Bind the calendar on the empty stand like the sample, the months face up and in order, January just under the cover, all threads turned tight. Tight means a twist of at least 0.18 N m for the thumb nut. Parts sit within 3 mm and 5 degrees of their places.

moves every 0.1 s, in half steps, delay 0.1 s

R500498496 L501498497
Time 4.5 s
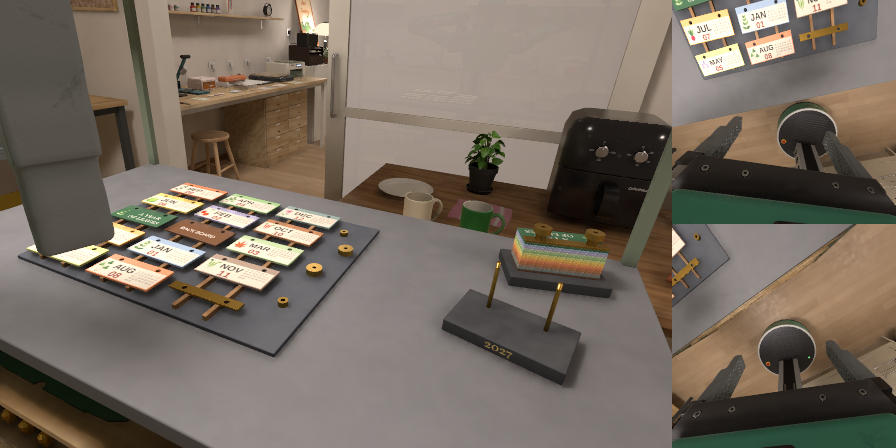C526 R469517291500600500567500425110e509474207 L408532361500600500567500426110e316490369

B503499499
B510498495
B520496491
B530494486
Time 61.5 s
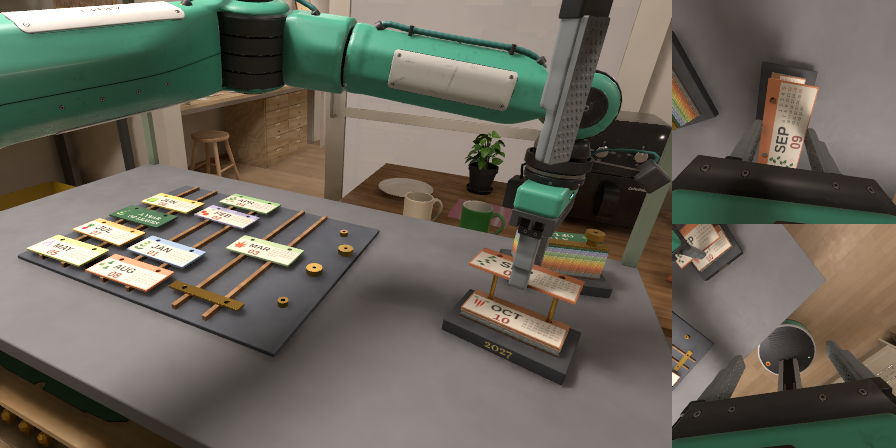C526 R539517295500600500551500414110e561474206 L564571364500600500438500422057e473504381

hold
hold
L497498502
hold
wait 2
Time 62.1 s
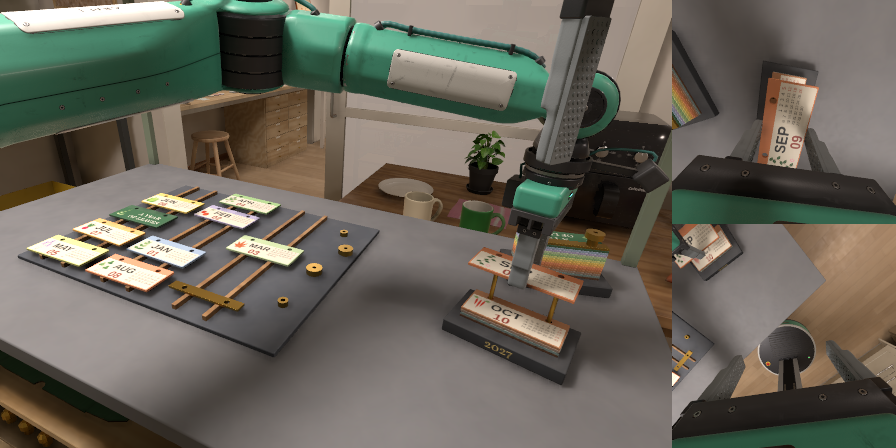C526 R539517295500600500551500414110e561474206 L564571364500600500438500422057e472504381

L499500498
L501502497
L501504497
L499506498
L499508498
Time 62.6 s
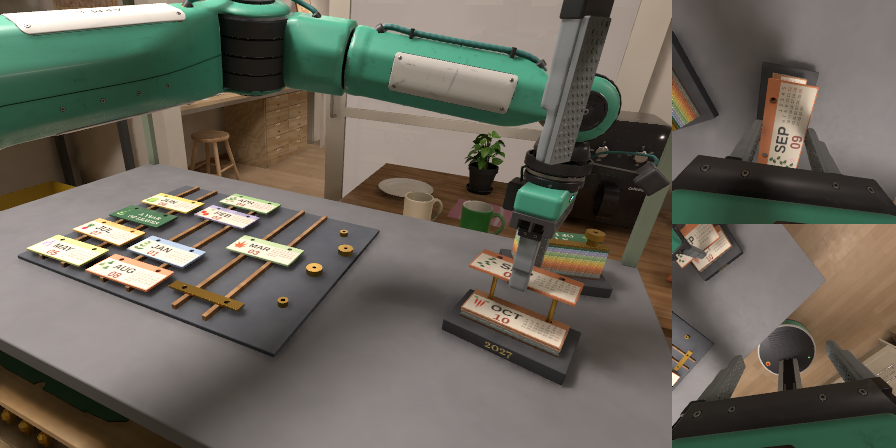C526 R539517295500600500551500414110e561474206 L564572364500600500438500422057e473505381

L499508498e506502494
L499508498
L497508499
L497508499
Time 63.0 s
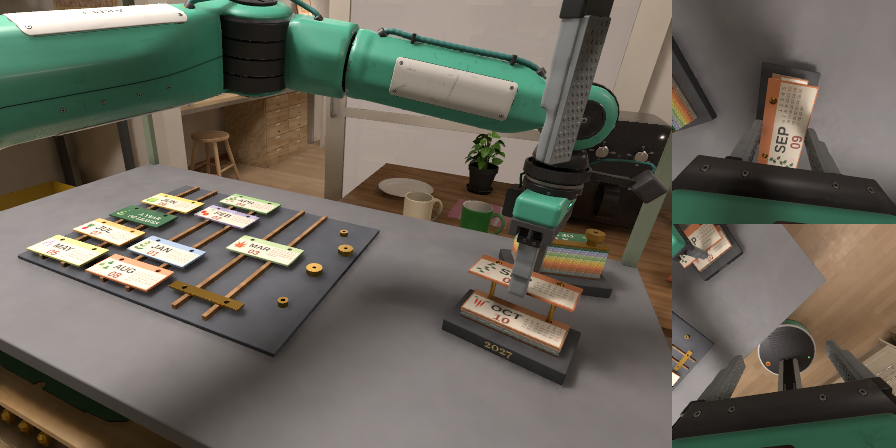C526 R539517295500600500551500414110e562474206 L564574364500600500438500422057e473505381

L497504499
L499502498
hold
hold
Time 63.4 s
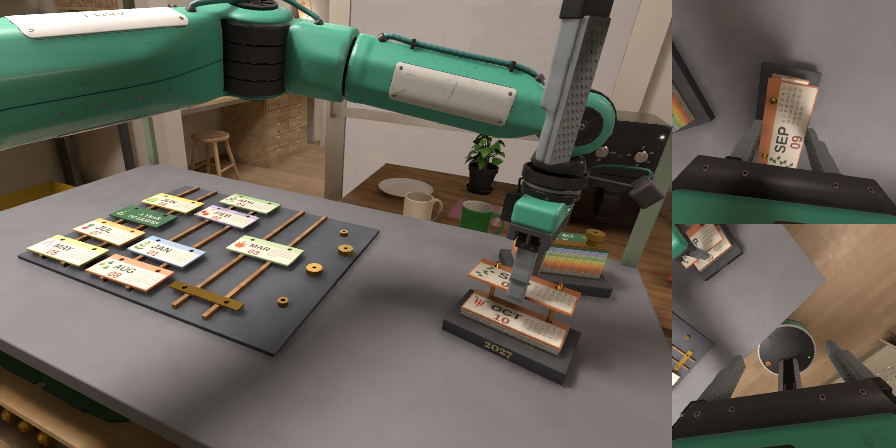C526 R539517295500600500551500414110e562474206 L564576364500600500438500422057e473506381

hold
L497506499
L497518499
L497534499
L499542498
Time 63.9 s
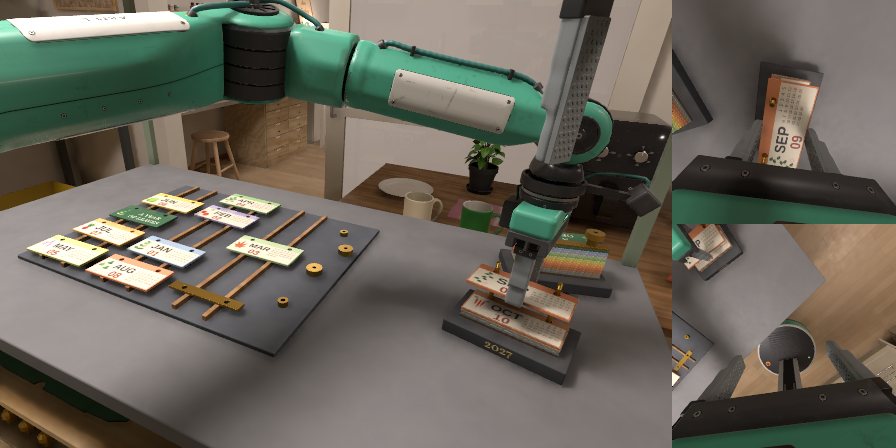C526 R539517295500600500551500414110e561474206 L564579364500600500438500422057e473507381

L498540497
L499530498
L497516499
L497506499500500500515
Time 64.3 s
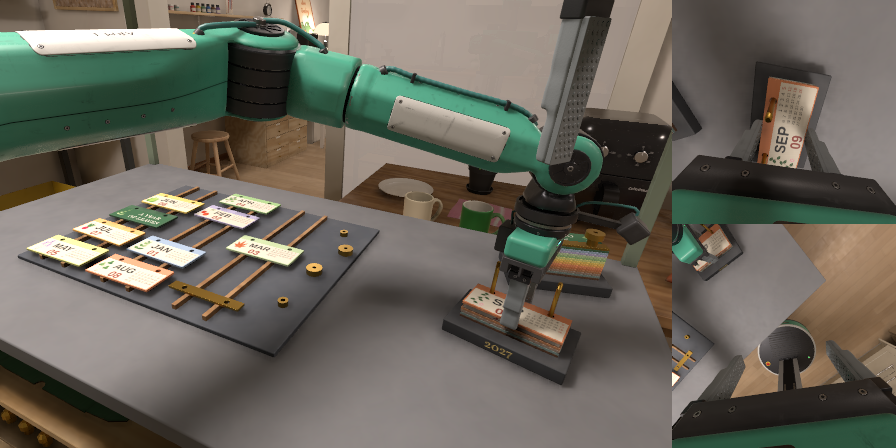C526 R539517295500600500551500414110e561474206 L564587364499600500438500422057e474512381

L497500499
hold
hold
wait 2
L497484499e502490496
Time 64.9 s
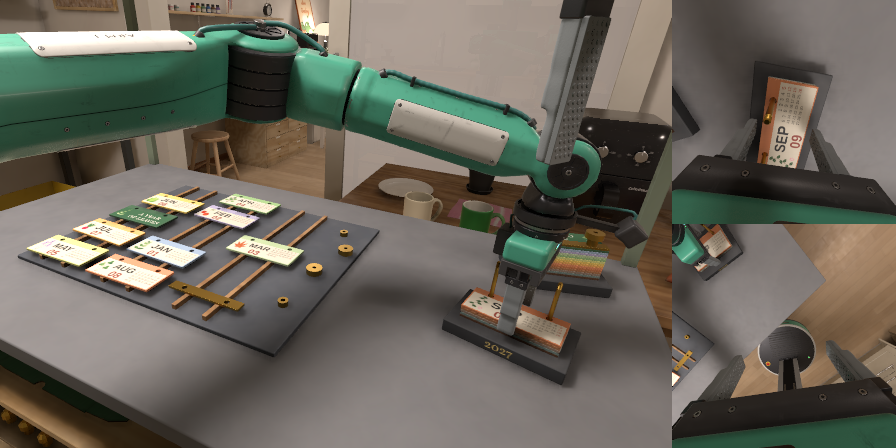C526 R539517295500600500551500414110e561474206 L564588364499600500437500422072e474513381

L497466499e502480496
L494436499e497470499
L488416500e490462504
L465416505e469458519
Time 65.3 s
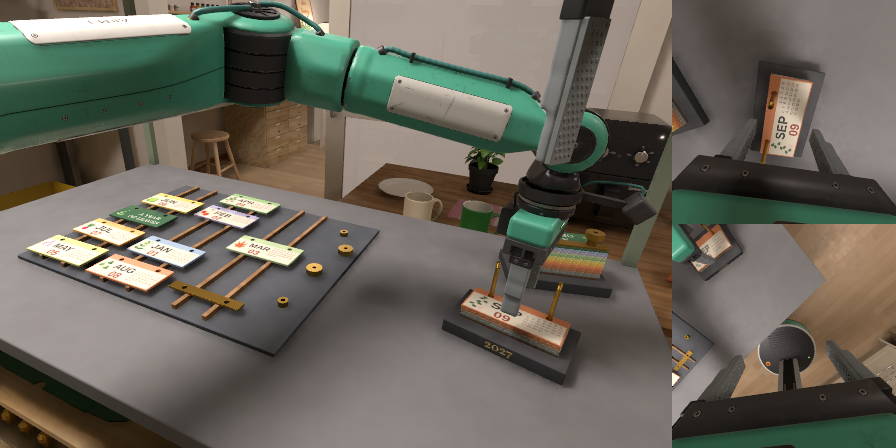C526 R539517295500600500551500414110e562474206 L564581364499600500438500422072e473508381

L435434512500496500500
L404460519500494500500
L381484524500494500500
L372496525500494500500e390488558
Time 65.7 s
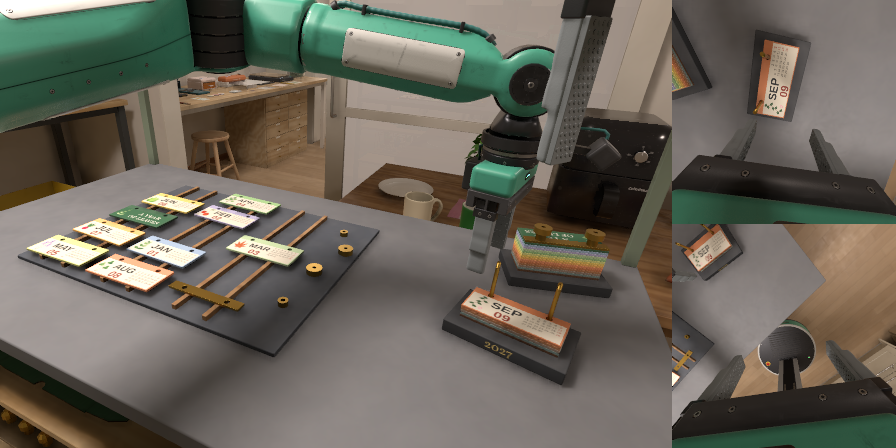C526 R539517295500600500551500414110e561474206 L548566367500600500440500420072e461500389

L372500525500492500500
L371500523498492501500
L369500524499494503500
L369500524501494502500e379506528
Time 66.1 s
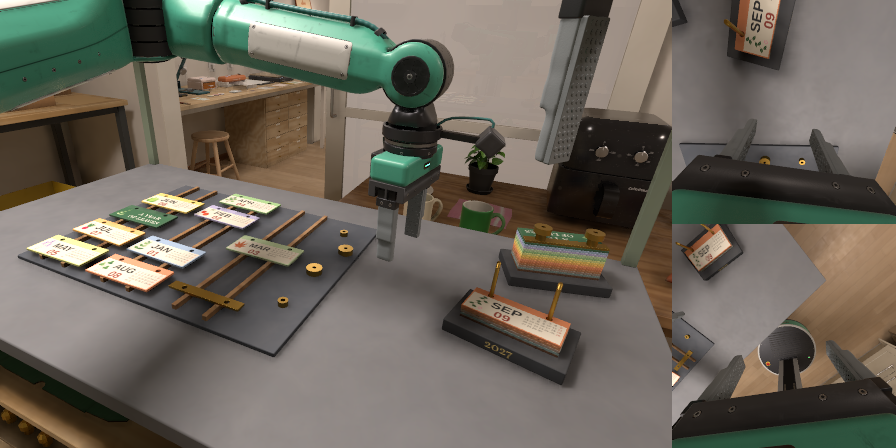C526 R539517295500600500551500414110e562474206 L520566373501600500444500417072e435498401

L369500524500494500500
L371500523498494501500
L371500523499492503500
L372500525501492502500
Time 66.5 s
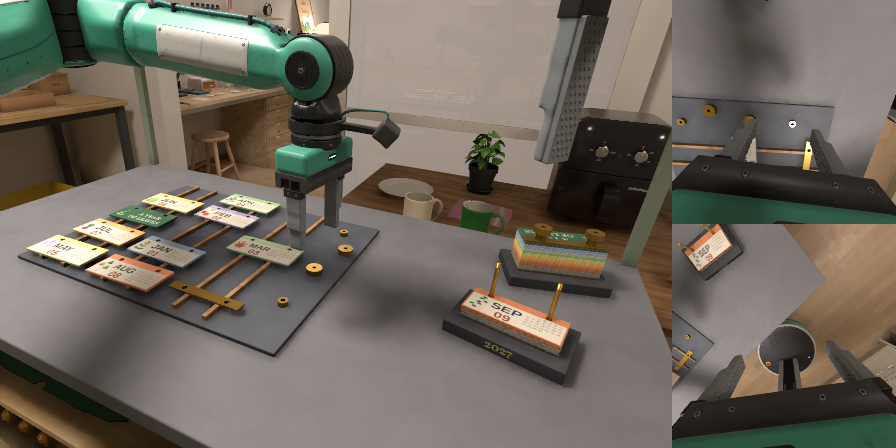C526 R539517295500600500551500414110e562474206 L491566378501600500448500414072e406502405

L372500525501494502500
L371504523499492503500
L371510523499492503500
L373520522501494502500
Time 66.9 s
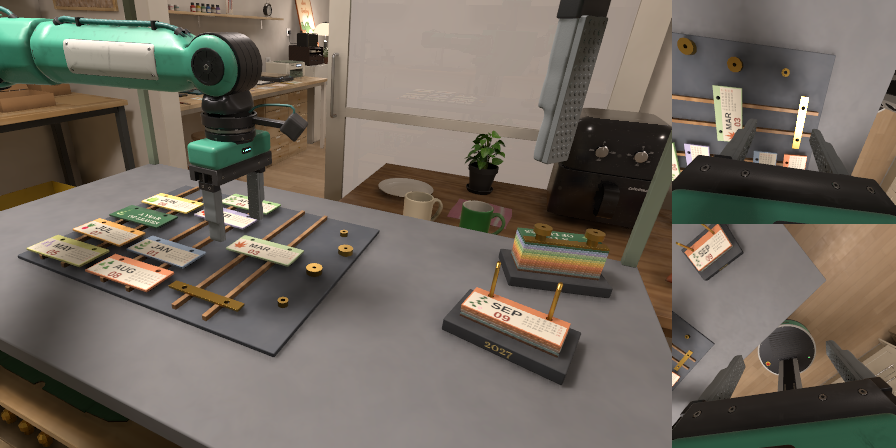C526 R539517295500600500551500414110e562474206 L463567383500600500453500412072e375511401

L375530523501494502500
L380540522500494500500e382562420
L383548520498494501500
L397550516
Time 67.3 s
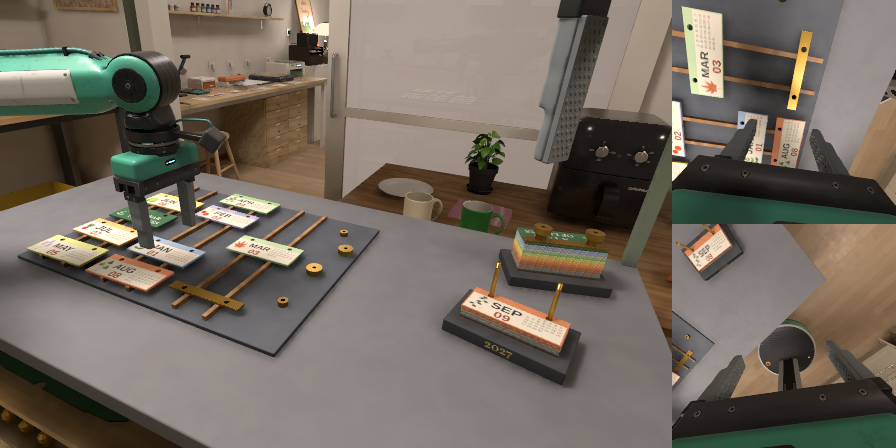C526 R539517295500600500551500414110e562474206 L439573388501600500457500410072e346524386

L414546513501496502500
L441534511
L464520506501498502500e477514470
L485508502
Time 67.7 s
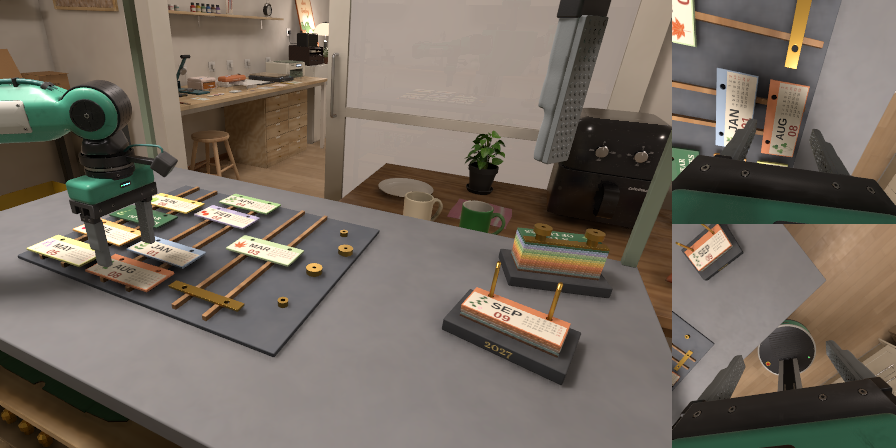C526 R539517295500600500551500414110e562474206 L421583391501600500459500409072e330531369

hold
L499498498
hold
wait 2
L500498496
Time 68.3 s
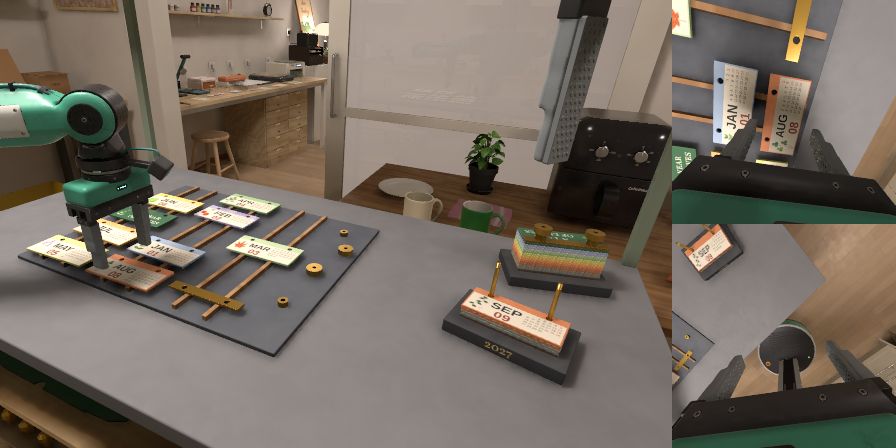C526 R539517295500600500551500414110e562474206 L419585392500600500460500408072e329532367

L501498494
hold
hold
hold
L502506499
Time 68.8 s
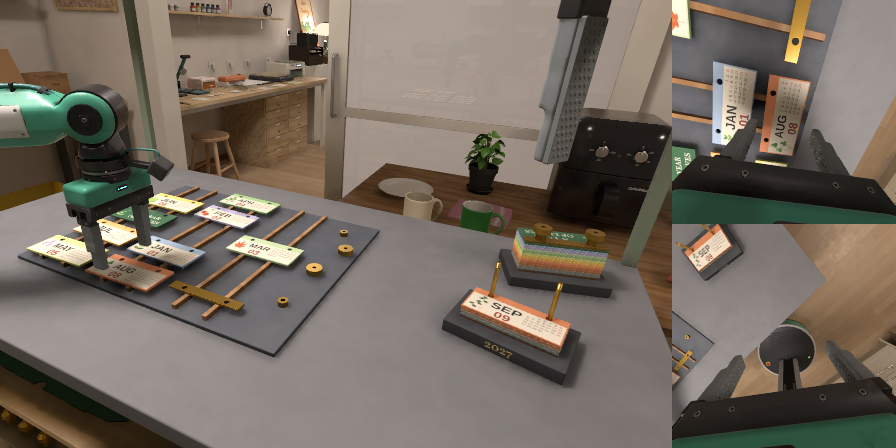C526 R539517295500600500551500414110e562474206 L419585392500600500460500408072e329532367

L503518501
L503530501
L502534499
L502526499
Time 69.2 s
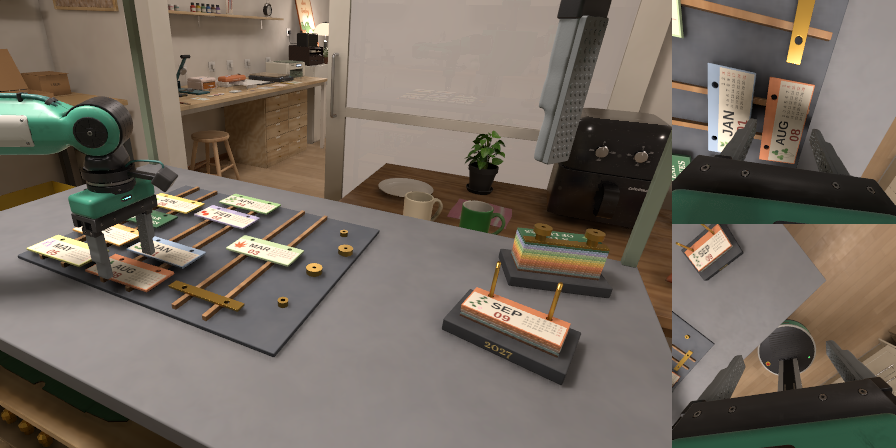C526 R539517295500600500551500414110e562474206 L420590392500600500460500408072e329531368

L499514498
L498504497
hold
hold
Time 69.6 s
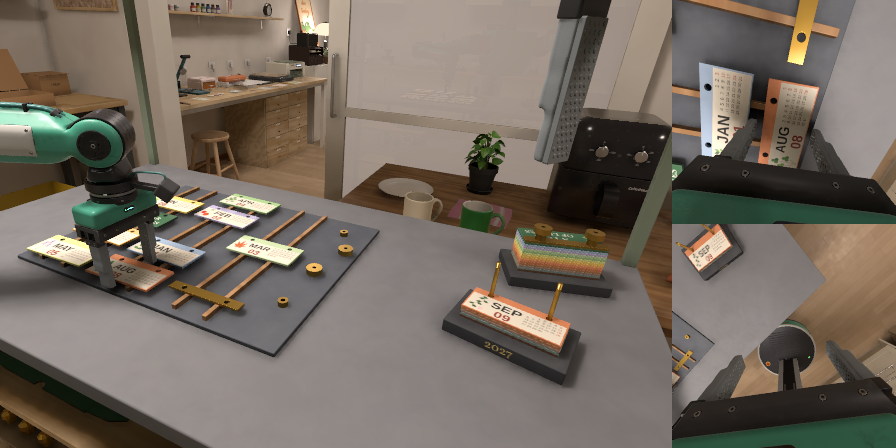C526 R539517295500600500551500414110e562474206 L419593392500600500460500408072e330530368

L501498497500500500474
hold
L499498498
hold
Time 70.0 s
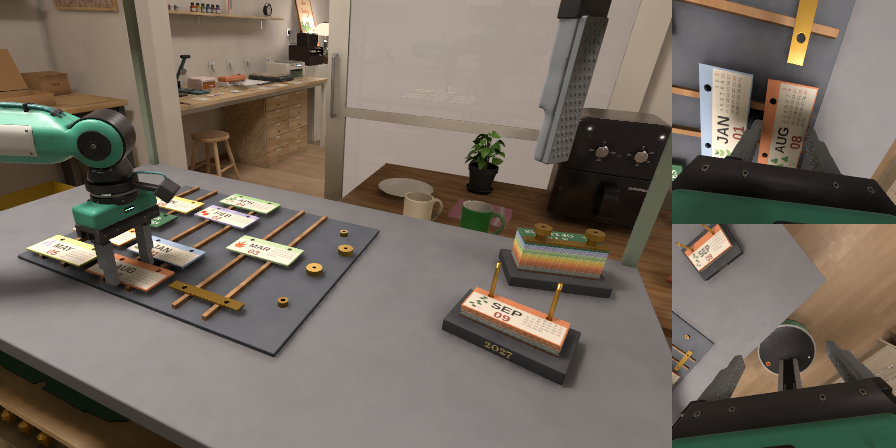C526 R539517295500600500551500414110e562474206 L420593392500600500460500408057e330530369

hold
hold
L499486498e503508501
L502468496e504508502
L516448492e512498516
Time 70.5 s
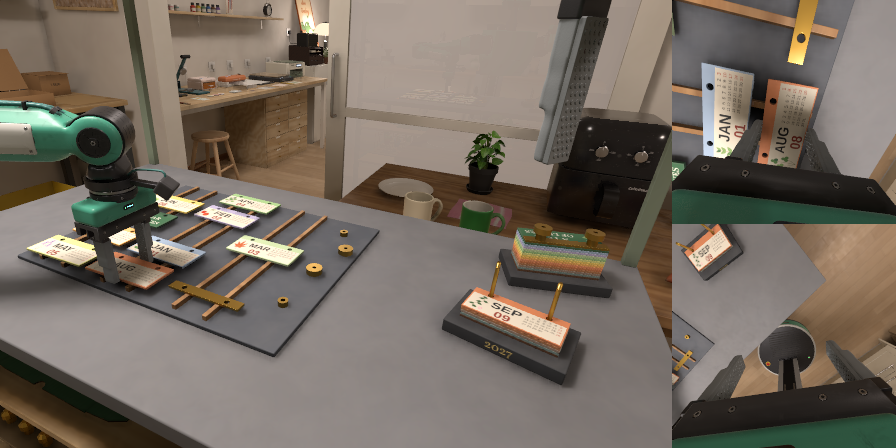C526 R539517295500600500551500414110e562474206 L420591392500600500460500408057e329531368

L536434490500502500500e529494536
L566430485500504500500
L593436480500506500500
L607444476500506500500
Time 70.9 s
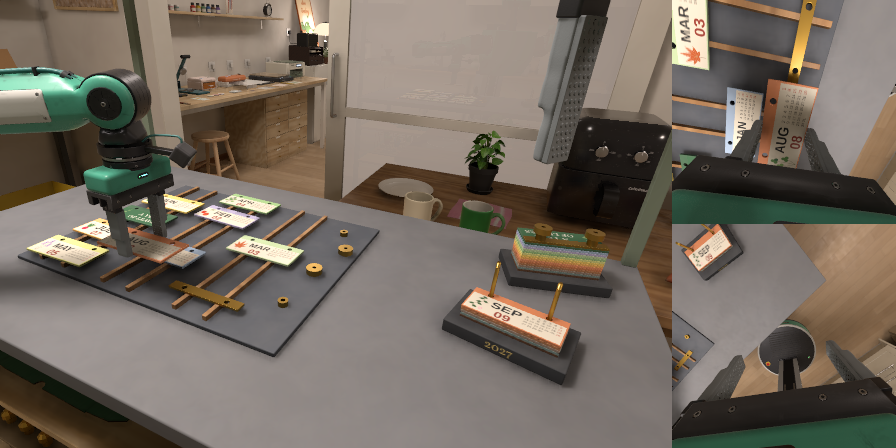C526 R539517295500600500551500414110e562474206 L431577390500600500458500409057e336529376

L611450474500504500500
L614458475500504500500
L617470472501506497500
L619482471501508497500e632440550
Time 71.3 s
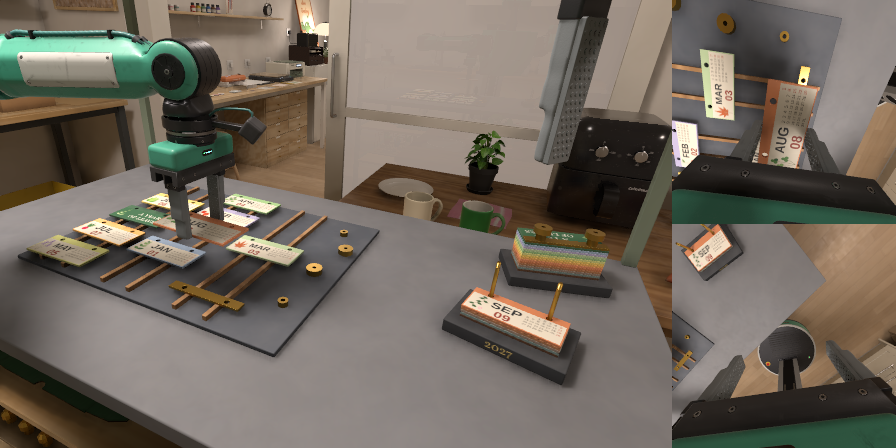C526 R539517295500600500551500414110e562474206 L456568385499600500455499411057e360517395

L620490473500508500500
L621494475500506500500
L621498472499506498500
L621498472501508497500
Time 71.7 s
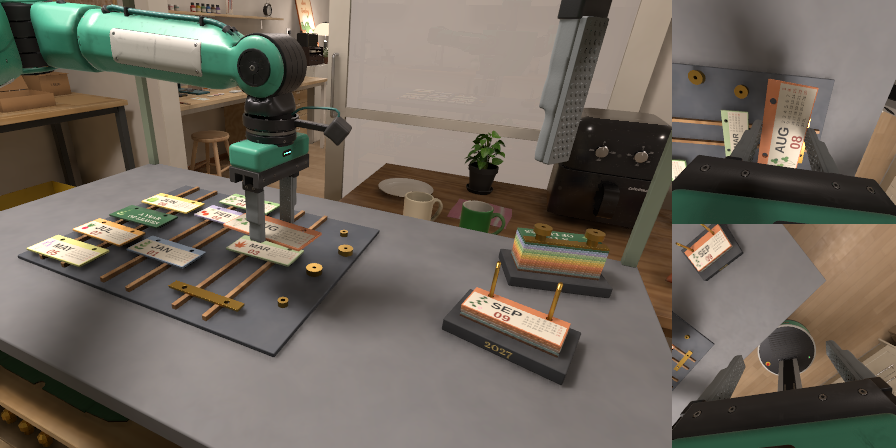C526 R539517295500600500551500414110e562474206 L483566380499600500450499413057e390505404

L621498475501508497500e633472495
L621498475501506497500e628476487
L621498475501506497500e626486479
L621500475499506498500e621492472
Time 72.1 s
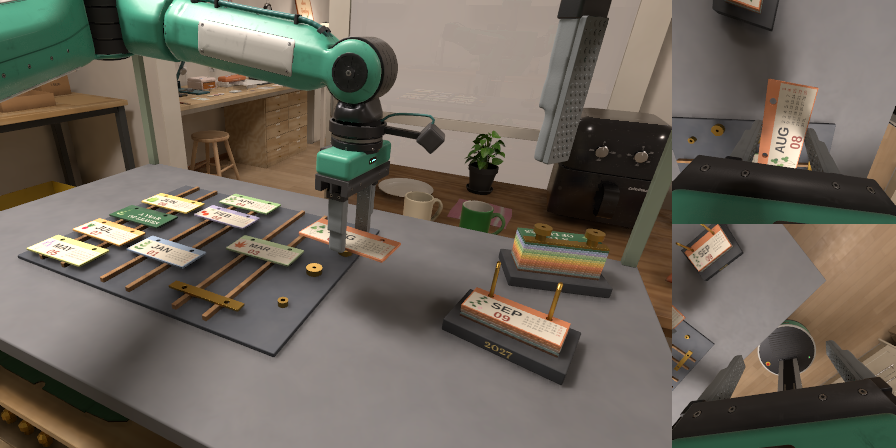C526 R539517295500600500551500414110e562474206 L510566374499600500446500416057e419499404

L621498475500506500500
L621496475502506499500
L619498476501506497500
L617498477501508497500
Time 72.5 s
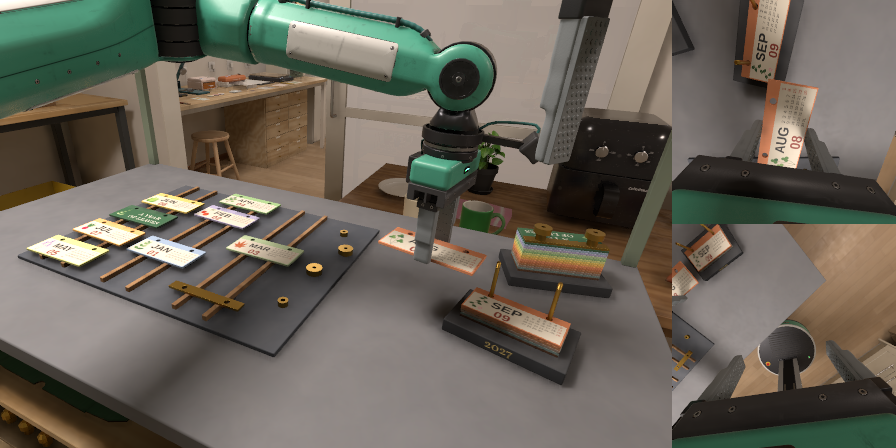C526 R539517295500600500551500414110e561474206 L534566369499600499442499418057e446497397

L612500480502508499500e607514437
L593506483e585510440
L568510488501504497500
L538518497
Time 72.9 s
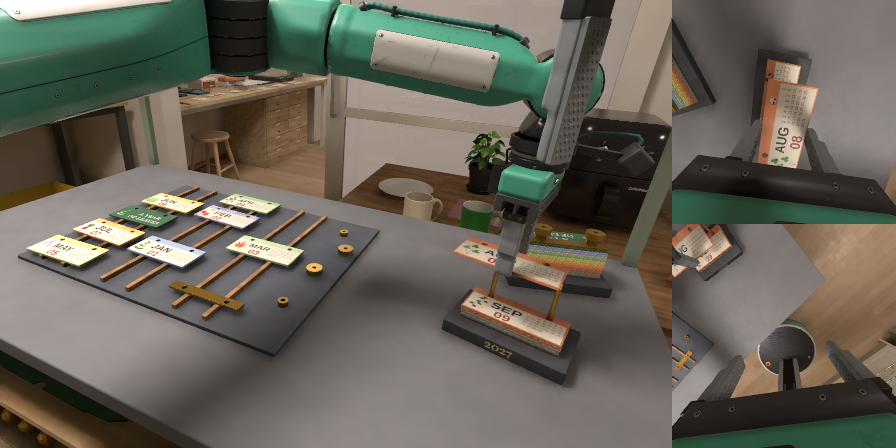C526 R539517295500600500551500414110e561474206 L560567364499600500438499421057e468500384

L515524502
L502516503
hold
hold
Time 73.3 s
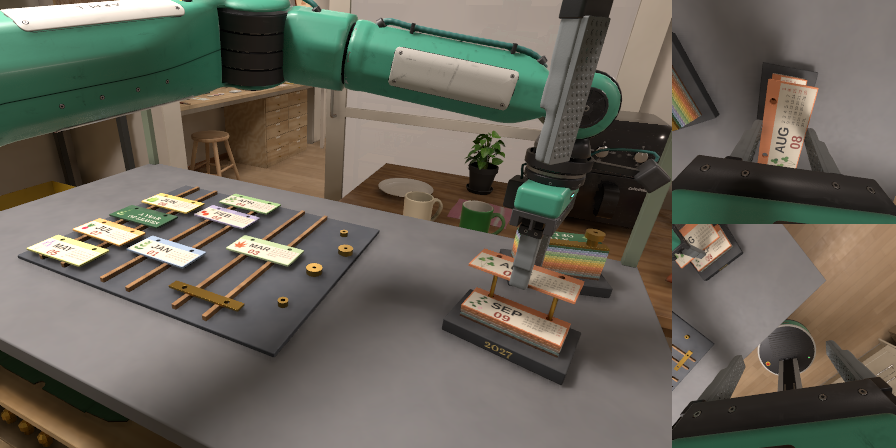C526 R539517295500600500551500414110e561474206 L564571364500600500437500422057e473503381

hold
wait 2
L496498500
L496498500
hold
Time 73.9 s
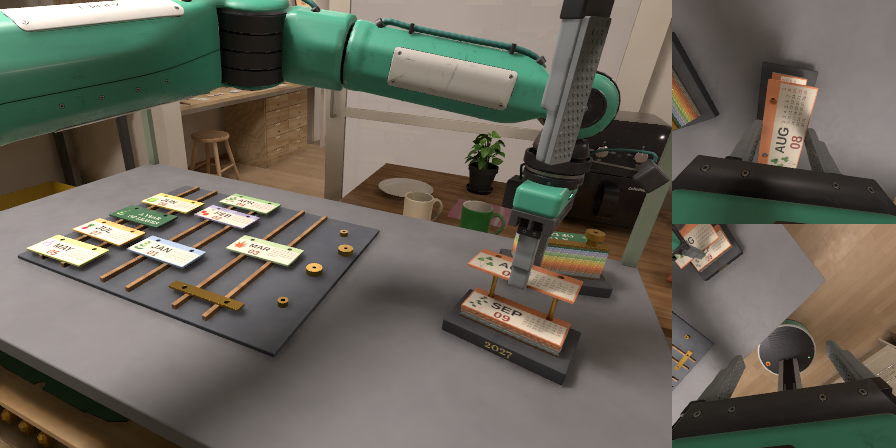C526 R539517295500600500551500414110e561474206 L564571364500600500437500422057e472503381

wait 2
L502500499
L503504498
L502508496
L500508496
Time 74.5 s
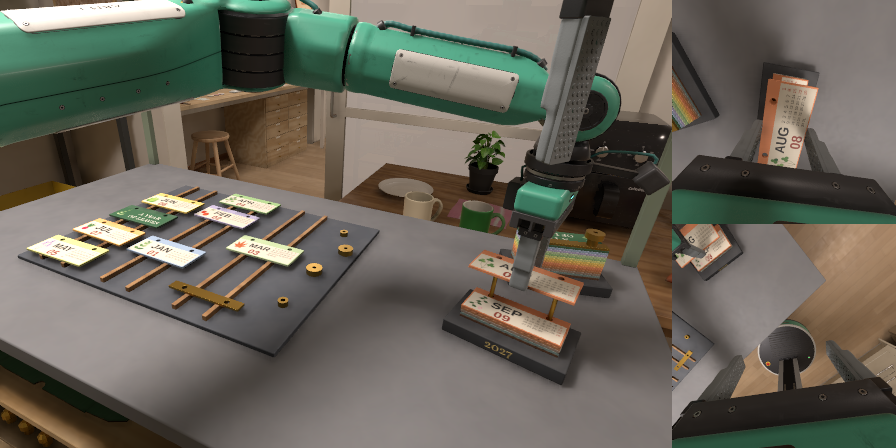C526 R539517295500600500551500414110e561474206 L565572364500600500437500422057e473504381

L497506499
L497506499
L497508499
L499506498
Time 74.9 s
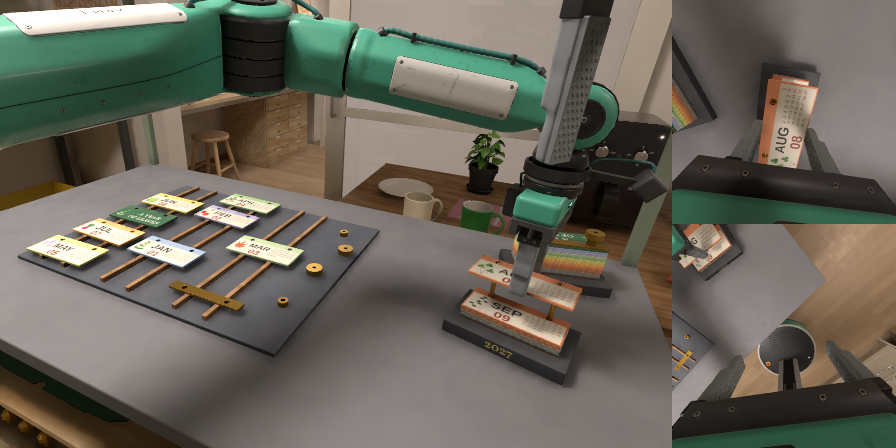C526 R539517295500600500551500414110e561474206 L565574364500600500437500422057e473505381

L499504498
L499502498
hold
hold
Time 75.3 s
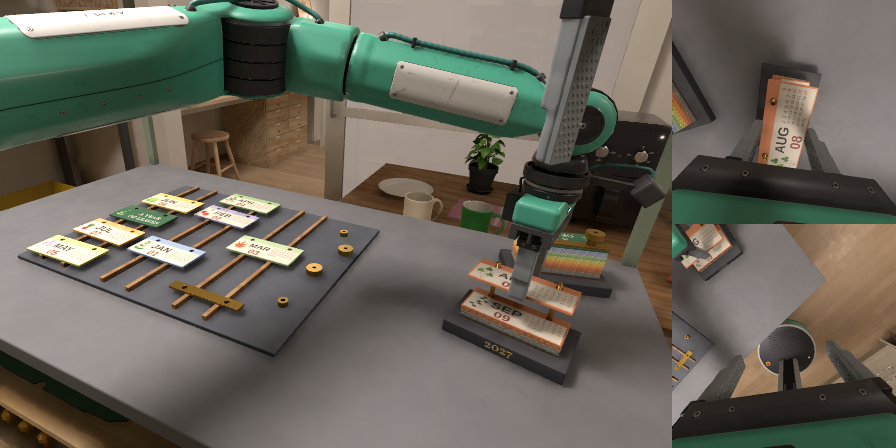C526 R539517295500600500551500414110e561474206 L565576364500600500437500422057e473506381

L497506499
L496518498
L496532498
L497540499
L499538498e512520493
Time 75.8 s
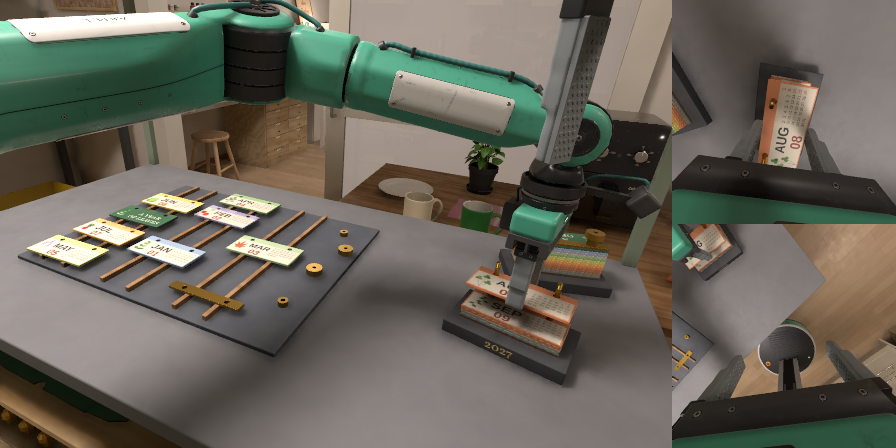C526 R539517295500600500551500414110e561474206 L564580364500600500437500422057e474508381

L499530498
L497514499
L497506499500500500515
hold
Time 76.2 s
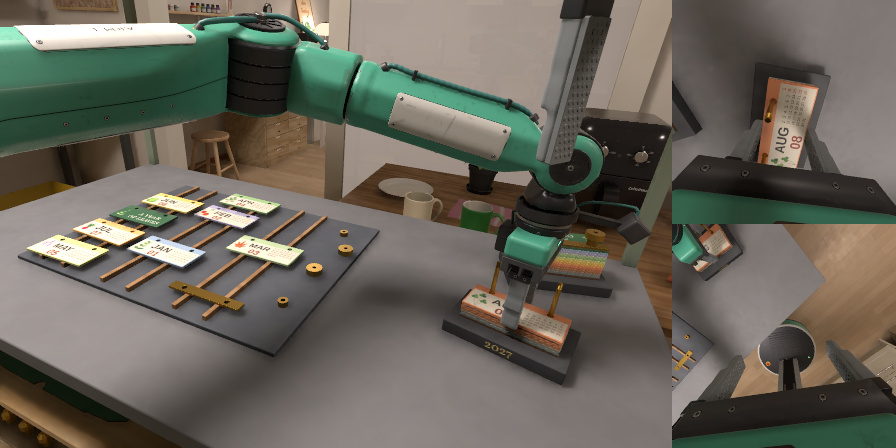C526 R539517295500600500551500414110e562474206 L565587364500600500437500422057e474511381

hold
hold
hold
hold
L497484499
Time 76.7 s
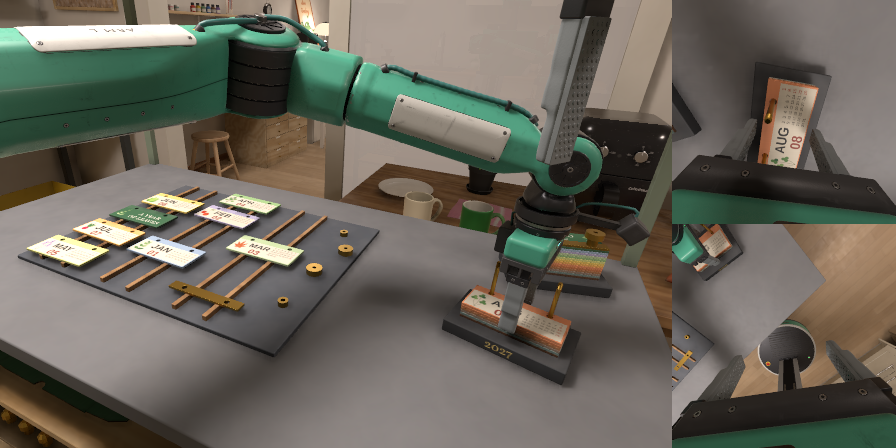C526 R539517295500600500551500414110e562474206 L565587364500600500437499422072e474511380

L497468499
L496440500
L489420502e494462501
L468420508e473458517
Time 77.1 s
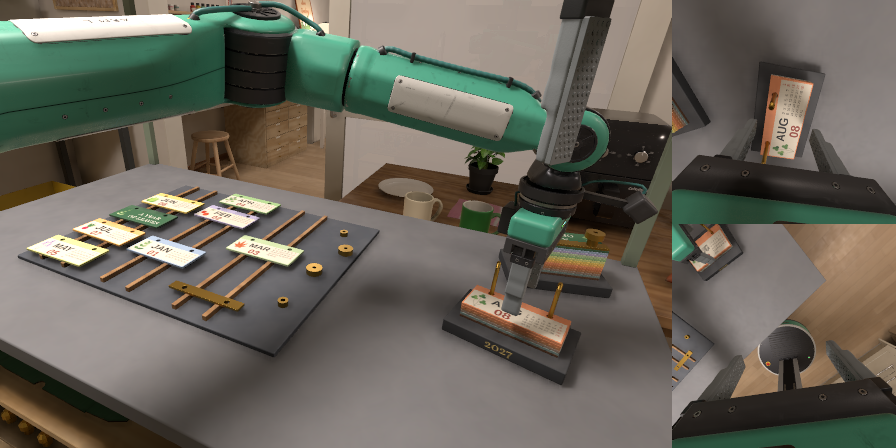C526 R539517295500600500551500414110e562474206 L564578364500600500437500422072e473508381

L443434519502498499500e450462533
L414460532500496500500e427474550
L393484540500496500500e409486558
L384496544500496500500e398494559
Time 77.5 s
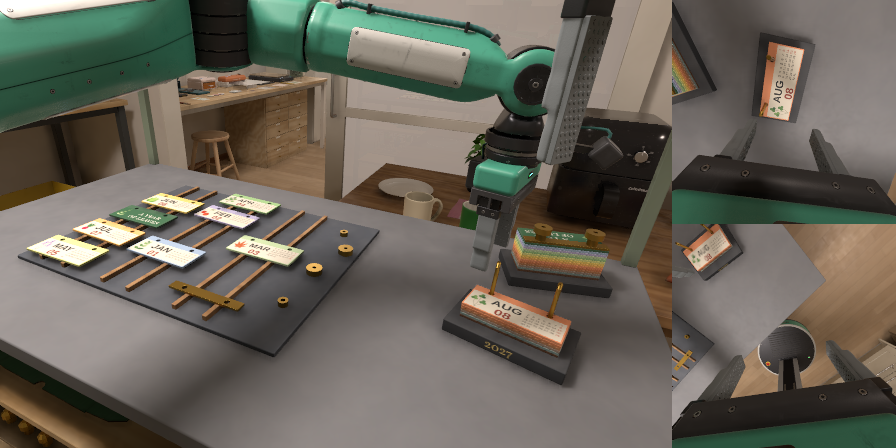C526 R539517295500600500551500414110e561474206 L553567368500600500438500421072e462499389

L381500543498494501500e393498552
L381500543
L383500542501496502500
L383500542501496502500
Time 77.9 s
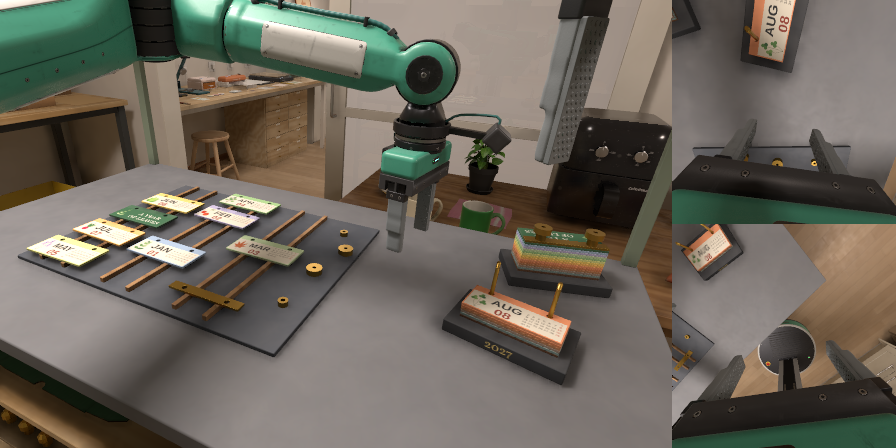C526 R539517295500600500551500414110e562474206 L527566378501600500441500419072e437498400

L381500543499496503500
L381500543498496501500e382512514
L383498542500496500500
L383498542501496502500
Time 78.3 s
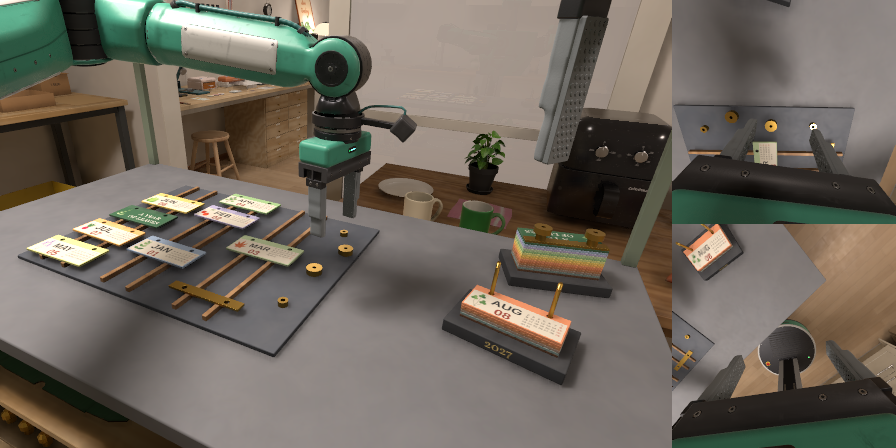C526 R539517295500600500551500414110e562474206 L498566388501600500444500417072e410501405

L383500542501494502500
L384500541
L384498541499496503500
L383498542499496503500
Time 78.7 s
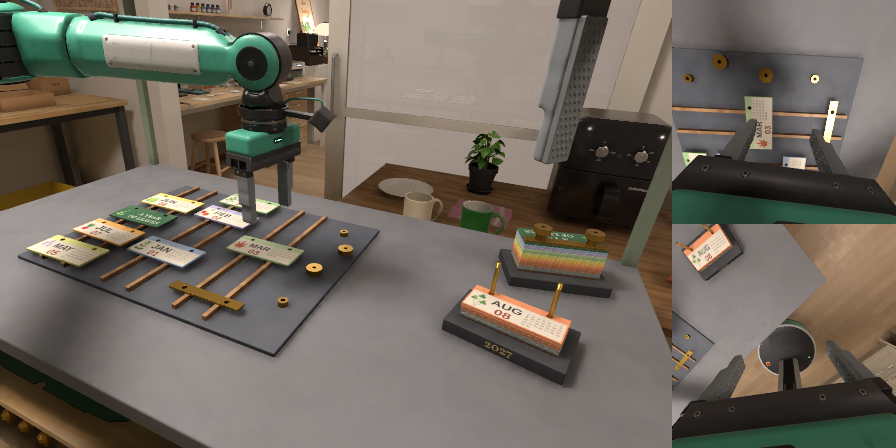C526 R539517295500600500551500414110e562474206 L476566396501600500446501416072e382508403

L383498542501496502500
L383498542501494502500
L385500543
L385504543500496500500e418550443
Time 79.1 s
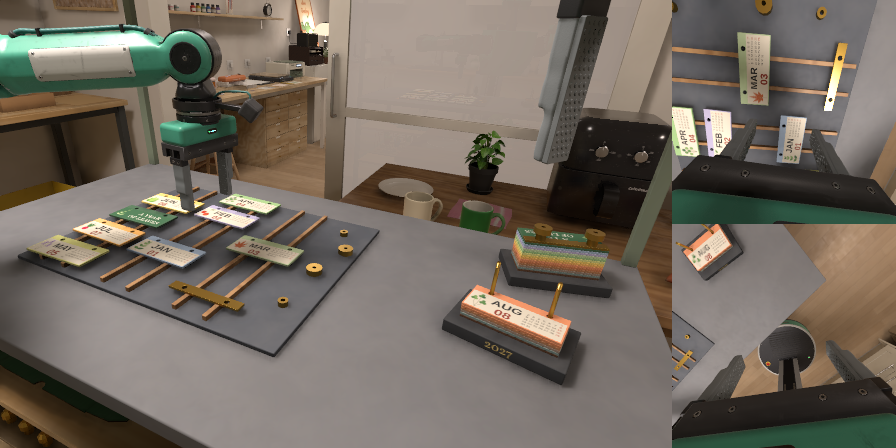C526 R539517295500600500551500414110e562474206 L450566406500600500450500414072e357518393

L384512541500494500500e422552438
L386522540501494502500e431546437
L389530541501496502500e442536440
L393538540e447530441
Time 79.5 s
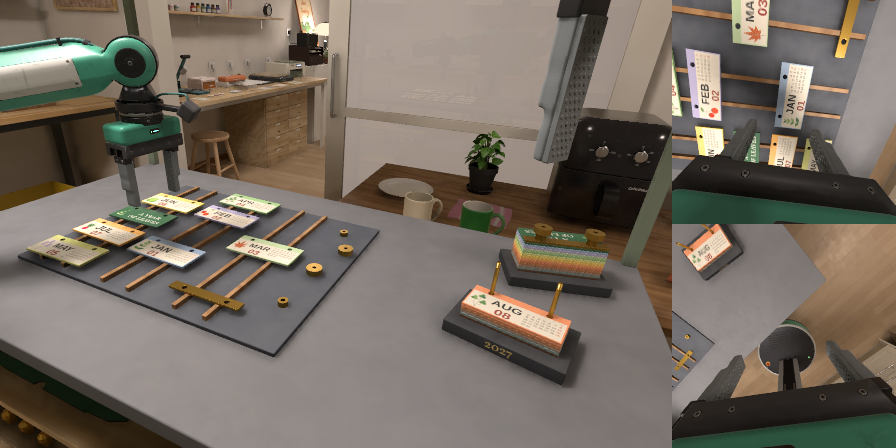C526 R539517295500600500551500414110e562474206 L421570416500600500453500412072e339529379

L397546538501496502500e454524444
L410548532e463516452
L424544526e475512464
L448530518501498502500
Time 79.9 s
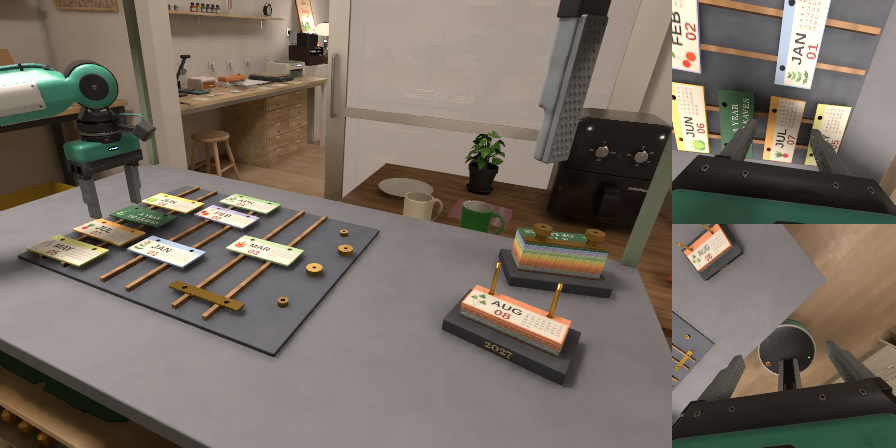C526 R539517295500600500551500414110e562474206 L399581424500600500455500411072e329535366

L470518509
L488506503
hold
L499496498
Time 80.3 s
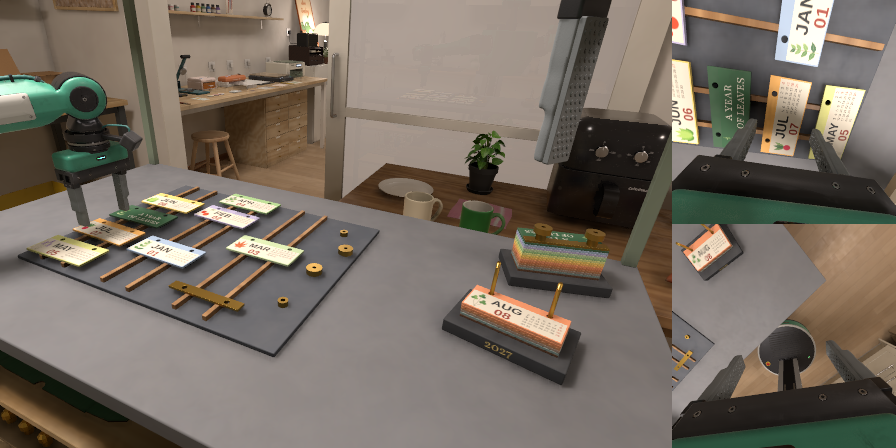C526 R539517295500600500551500414110e562474206 L394585427499600500455500410072e326536362

hold
hold
hold
L501498494
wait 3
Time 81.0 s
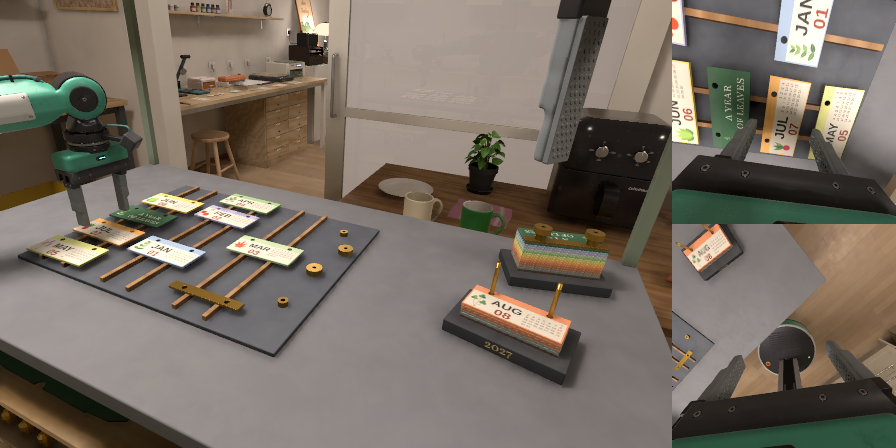C526 R539517295500600500551500414110e562474206 L394585426499600500455500410072e326536362

L501506497
L502518499
L500528500
L500534500e500504500
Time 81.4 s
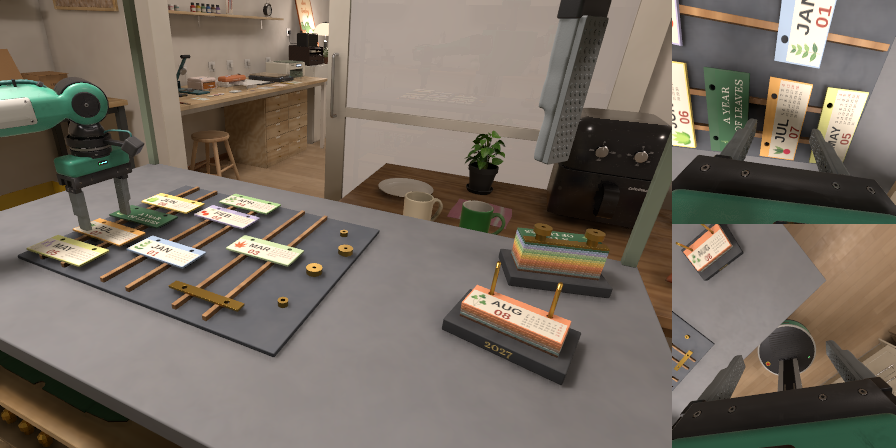C526 R539517295500600500551500414110e562474206 L394588426499600500456500410072e326536362

L499526498e503510501
L501514497e500504500
L501504497
hold
